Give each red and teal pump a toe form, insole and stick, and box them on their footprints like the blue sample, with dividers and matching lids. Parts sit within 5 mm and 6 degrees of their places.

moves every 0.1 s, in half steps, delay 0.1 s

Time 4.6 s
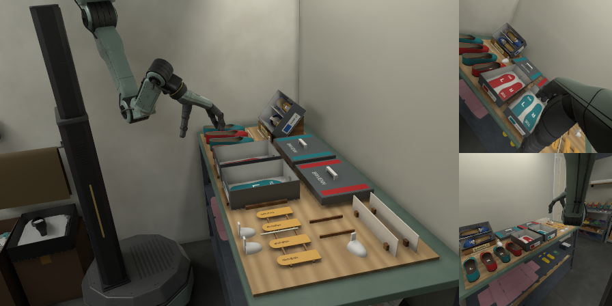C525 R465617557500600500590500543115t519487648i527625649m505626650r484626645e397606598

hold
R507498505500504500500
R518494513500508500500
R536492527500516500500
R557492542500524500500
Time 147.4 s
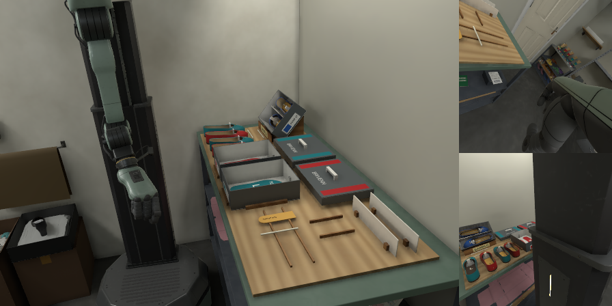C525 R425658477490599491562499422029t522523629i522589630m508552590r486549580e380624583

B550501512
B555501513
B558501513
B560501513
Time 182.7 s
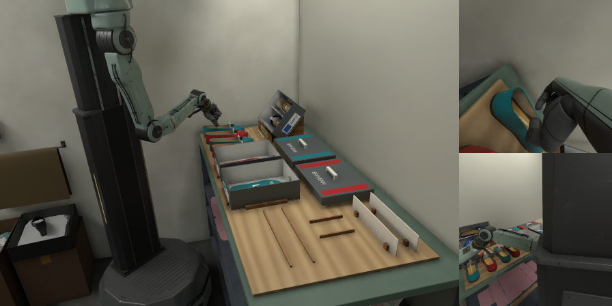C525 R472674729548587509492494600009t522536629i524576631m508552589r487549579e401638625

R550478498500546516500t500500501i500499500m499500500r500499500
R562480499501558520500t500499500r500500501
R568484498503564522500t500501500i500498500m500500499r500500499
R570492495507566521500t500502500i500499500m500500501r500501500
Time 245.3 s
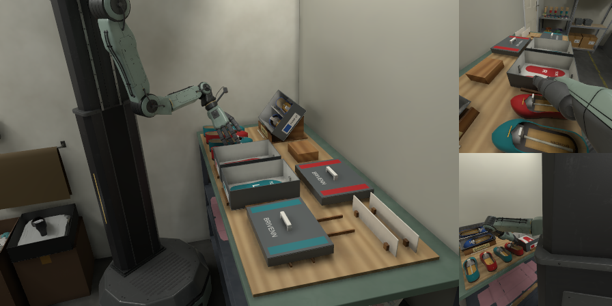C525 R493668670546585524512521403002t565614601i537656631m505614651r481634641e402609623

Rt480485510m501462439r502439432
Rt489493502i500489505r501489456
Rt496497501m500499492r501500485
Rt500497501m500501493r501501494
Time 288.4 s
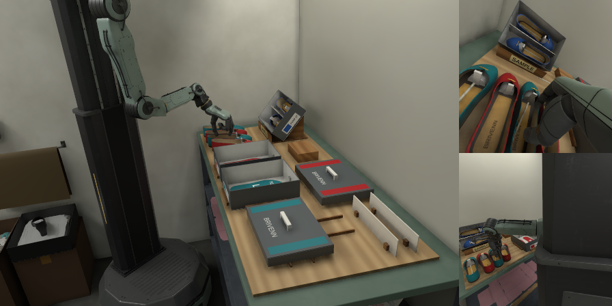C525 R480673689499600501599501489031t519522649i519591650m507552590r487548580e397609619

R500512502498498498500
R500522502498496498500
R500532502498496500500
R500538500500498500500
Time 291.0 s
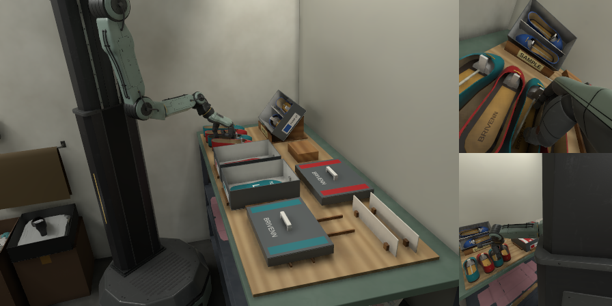C525 R481682687501600499600499501031t519521649i520590650m507552590r487548580e396610618

R499492504
R499478504i499501499
R500464502i499500499
R500456500
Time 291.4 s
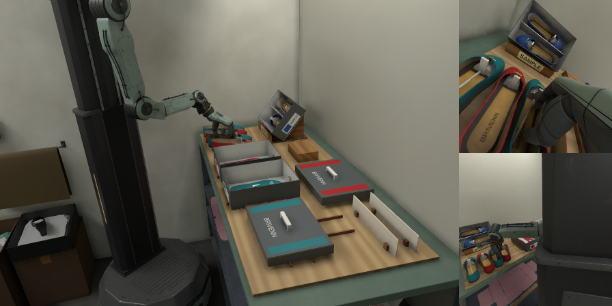C525 R481680688500600499600500501031t519522649i520591650m507552590r487548580e396610618

R500460500i500499500
R500470500
R500486500
R500496500
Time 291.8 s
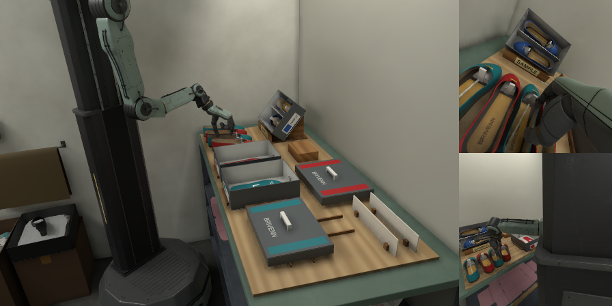C525 R481672688500600499600500501031t519522649i519591650m507552590r487548580e396610617

hold
hold
R500496500500490500500
R500492502498480500500
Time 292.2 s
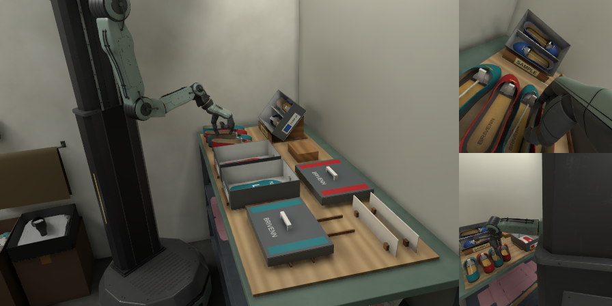C525 R481671688500600499600500502031t519522649i519591650m507552590r487548580e396610617

R500490502498468500500
R500488502498458500500
R498488500498450498500
R498488502498446498500
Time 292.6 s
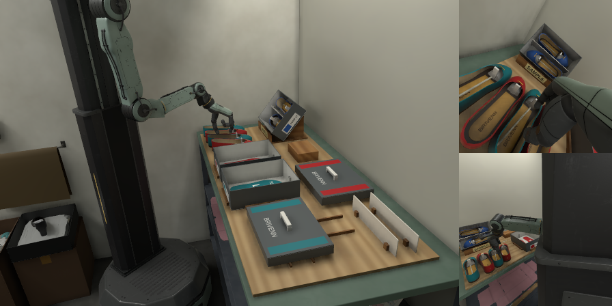C525 R481669688501600497596500529031t519522649i519591650m507552590r487548580e394610615

R498492502496446499500
R498496502496448499500
R499496504498448498500
R500498502498448498500
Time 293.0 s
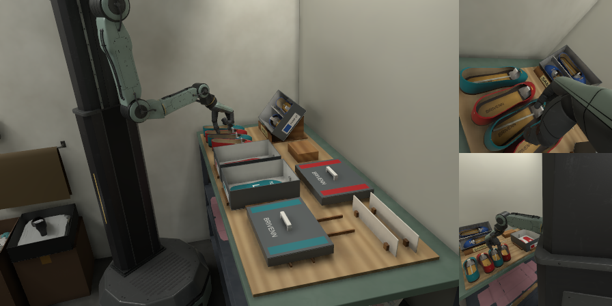C525 R481667689503600495577501564031t519522649i519591650m507552590r487548580e393610613

R500498502499448496500
R498500500499446496500
R498500500497444496500
R498500502497444496500
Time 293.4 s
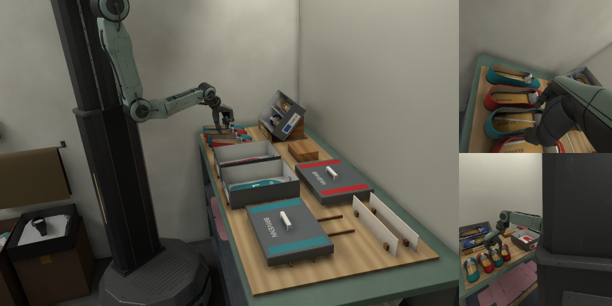C525 R480667689508600496545500589031t519522649i519591650m507552590r487548580e395610613

R498500502500442498500
R500500500500438498500
R500498502499434496500
R500500502499428494500
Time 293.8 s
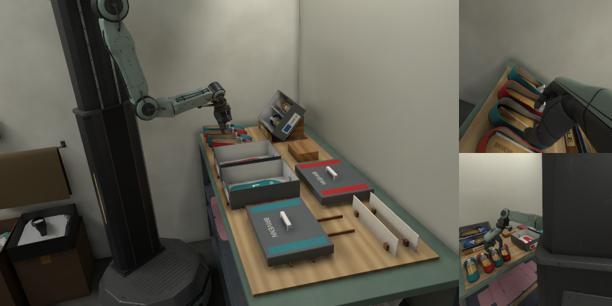C525 R480667690512599501494500600031t519522649i519591650m507552590r487548580e405609618

R500500500499424496500
R500500500501424496500
R500500502501426496500
R500504500502430498500
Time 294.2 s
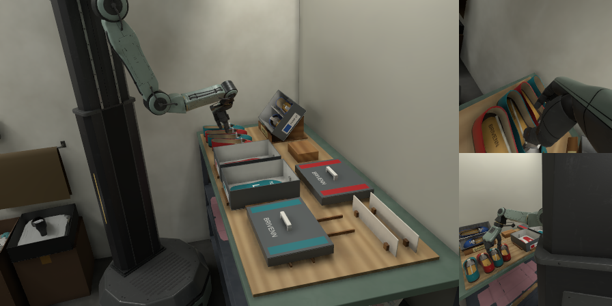C525 R480667691514599509447500585031t519522649i519591650m507552590r487548580e415606622

R500506500502436498500
R500512500502442498500
R502514500500452498500
R502512500500466500500
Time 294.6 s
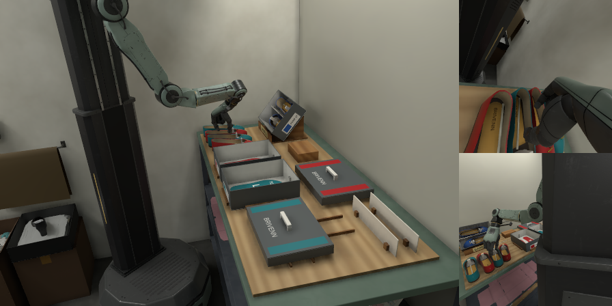C525 R480669691510598517412501548031t519522649i519591650m507552590r487548580e429600631

R500510502500478500500
R498506500500490500500
hold
hold
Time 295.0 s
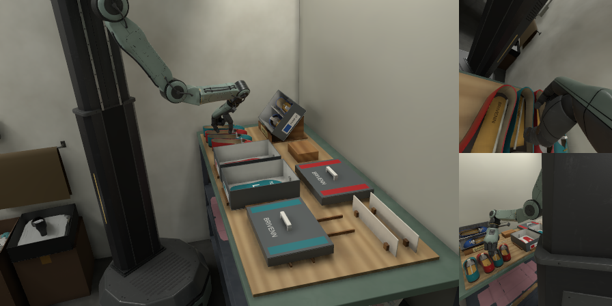C525 R480671691508598518408500539031t519522649i519591650m507552590r487548580e432598633

hold
R499514496500498498500
R499530494498496498500
R497542496
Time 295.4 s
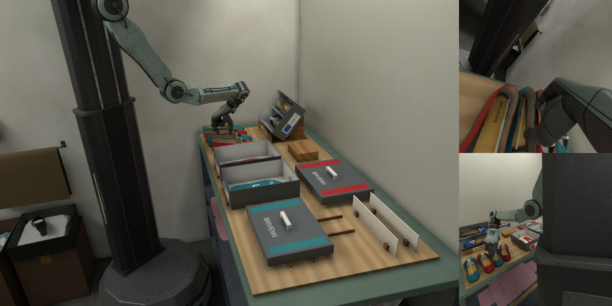C525 R480673691509598518407501538031t519522649i519591650m507552590r487548580e432598633

R500544500
R500536500
R500524500
R500512500
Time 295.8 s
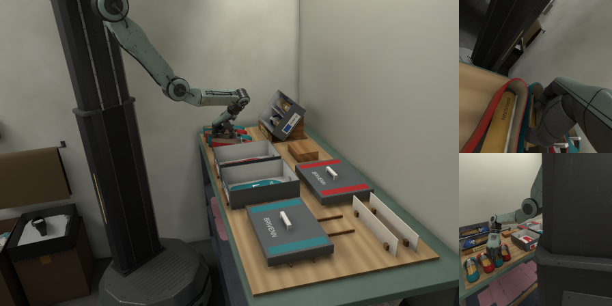C525 R480682691508598517407501537031t519522649i519590650m507552590r487548580e435596634

Rt501500500
hold
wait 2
R500500500i500501501
hold
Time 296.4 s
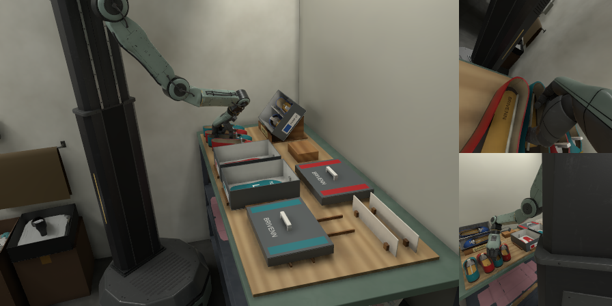C525 R480682691509598517407501537031t519522649i519591650m507552590r487548580e435596634

hold
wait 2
R500500500502500500500i500499500
R500500498502498502500t501499500
Ri500499499
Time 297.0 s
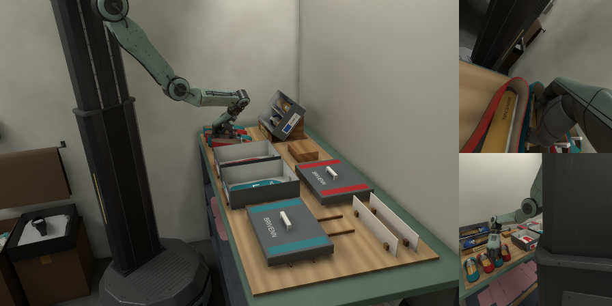C525 R480682691508598518407501537031t519522649i520591651m507552590r487548580e435596634

hold
Rt501500500
hold
hold
